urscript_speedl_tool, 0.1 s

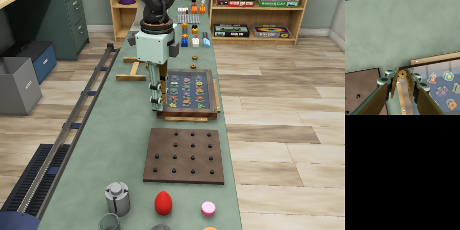R -42 526 786, 0 100 0, 35 0 94, 23. Base. Camera 589, 0 60 80, 100 0 0

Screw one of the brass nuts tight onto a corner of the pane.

speedl(in_tool([0.000, 0.000, 0.000, 0.00, -0.01, 1.50]), a=5)
rq_move(255)
set_base([0.000, 0.000, 0.00])
